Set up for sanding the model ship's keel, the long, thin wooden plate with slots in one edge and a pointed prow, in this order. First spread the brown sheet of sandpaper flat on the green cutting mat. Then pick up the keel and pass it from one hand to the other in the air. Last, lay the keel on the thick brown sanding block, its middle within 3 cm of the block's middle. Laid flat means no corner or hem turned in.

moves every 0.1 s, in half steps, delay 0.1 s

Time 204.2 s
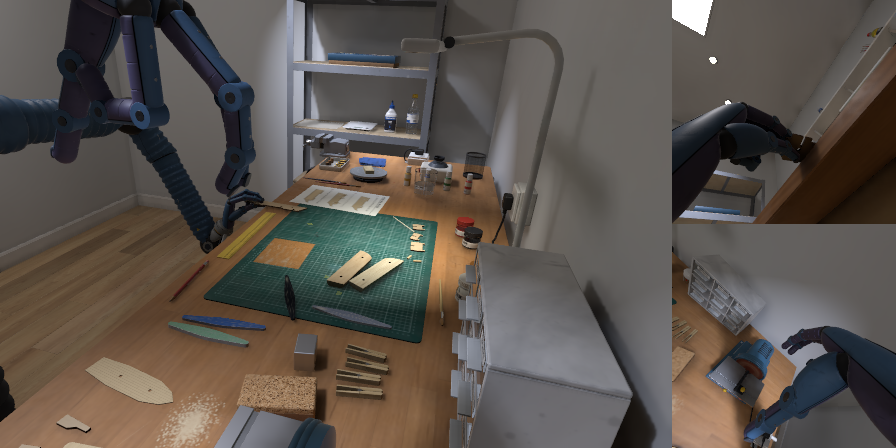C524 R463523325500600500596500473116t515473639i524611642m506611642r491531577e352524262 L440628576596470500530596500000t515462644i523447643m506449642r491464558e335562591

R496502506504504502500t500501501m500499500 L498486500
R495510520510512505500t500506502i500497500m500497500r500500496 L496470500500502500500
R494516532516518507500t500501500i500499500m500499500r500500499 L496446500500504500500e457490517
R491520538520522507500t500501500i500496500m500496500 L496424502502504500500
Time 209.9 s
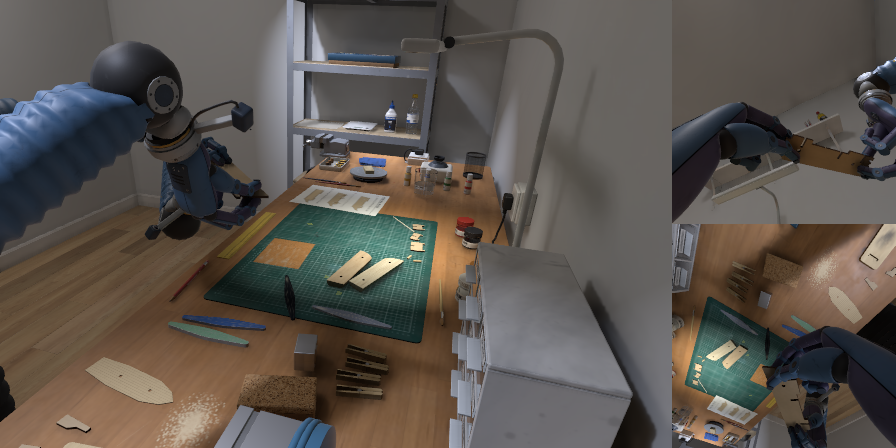C524 R466555404544531584479595476005t515535644i523554641m506555641r491531568e373570287 L448556435577471443523596483000t514463644i523449642m506449642r491464558e372561571

Rt500504499r500500502
Rt501518498i499495498m499495497r500501497
R498496500t502528496i498490496m499490495r500500496
Rt503531494i497486494m499486493r500500496
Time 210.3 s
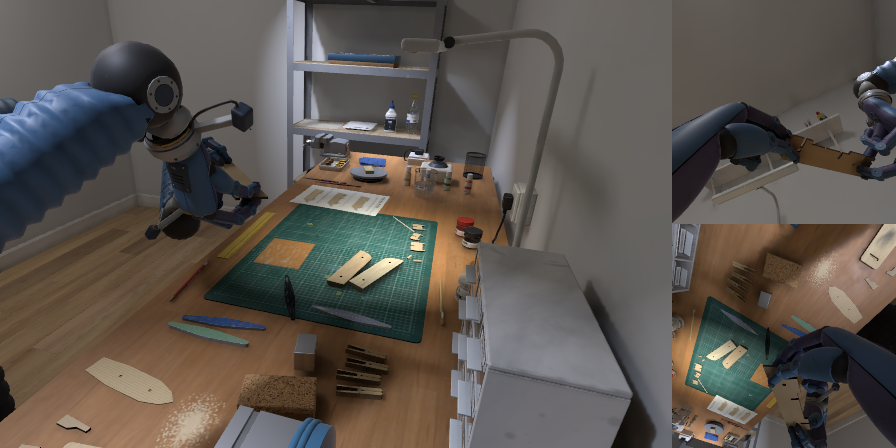C524 R466555404544531584479595476001t515538643i523555642m506555641r491532568e373569287 L448556435577471443523596483000t514463644i523449642m506449642r491464558e372561571

Rt503532493i497484493m500485492r500501496
Rt503533491i497482492m500482491r500501496
Rt504533491r500501497
Rr500501497
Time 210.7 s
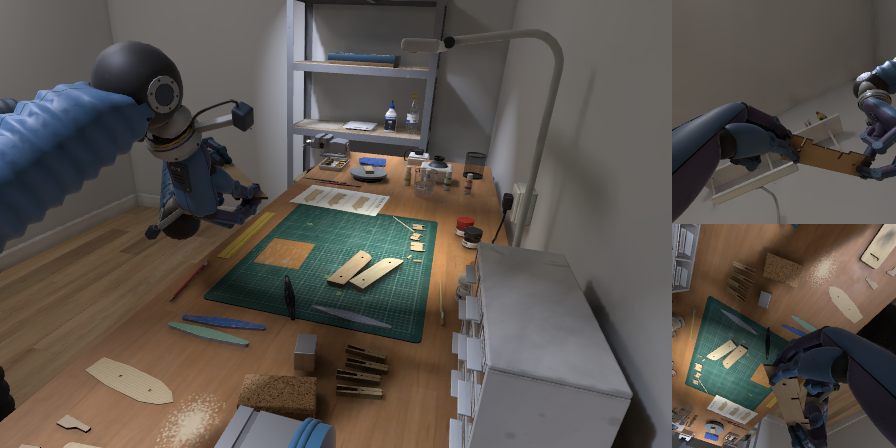C524 R466555404544531584479595476000t514540643i523554641m508554641r491533563e373569287 L448556435577471443523596483000t514463644i523449642m506449642r491464558e372561571

Rt504534492r500501497
hold
Rr500501497 Lt504474495i498514493m499514492
Lt501491499i499505498m500505498
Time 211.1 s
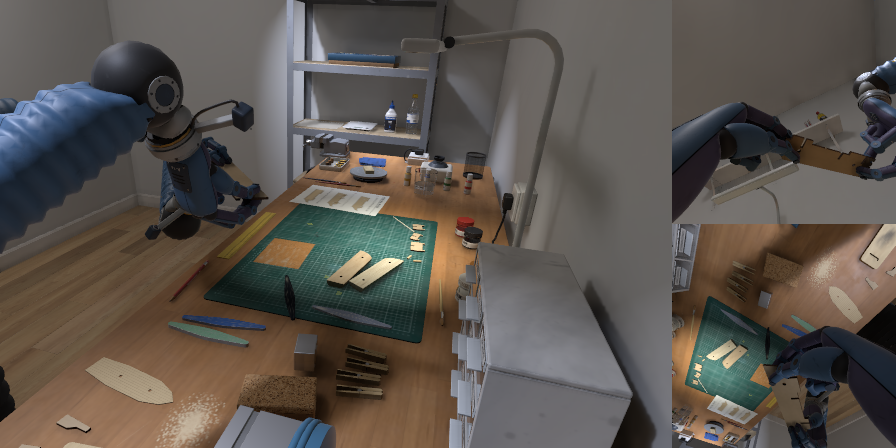C524 R466555404544531584479595476000t515540643i523554642m508554641r491534560e373569287 L448556435577471443523596483000t514463644i523449642m506449642r491464558e372561571

L496496500t499500500i499500500m500499500
Rr500501499 Lt499500500i499499500
Lt500500501m500499500
Lt501500500i500499499
Lm500499499
